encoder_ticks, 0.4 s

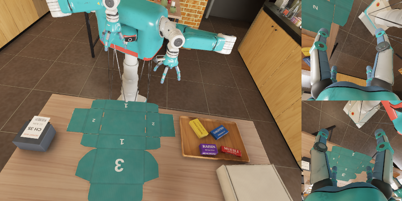R joints 101 18 -55 102 104 -105 18, 287 37 1149, 0 0 -100, 0 100 0, 126, tips 0 -73 123, 72 0 123, 0 72 123, -72 0 123. L joints 23 96 -5 140 -73 95 -34, 267 366 1064, 0 0 -100, 0 -100 0, 126, tips 0 73 123, 73 0 123, 0 -73 123, -73 0 123. Torso joints 479. Base. Camera 981 507 1636, -64 -18 -75, -41 90 13
3200,2252,1422,3213,3233,856,2257,126,0,-73,123,72,0,123,0,72,123,-72,0,123,2307,3141,1996,3638,1218,3131,1660,126,0,73,123,73,0,123,0,-73,123,-73,0,123,479,0,0,2048

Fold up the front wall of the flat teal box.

3200,2252,1422,3211,3232,856,2255,126,0,-73,123,72,0,123,0,72,123,-72,0,123,2313,3139,1992,3635,1218,3134,1659,126,0,73,123,73,0,123,0,-73,123,-73,0,123,479,27,-5,2181
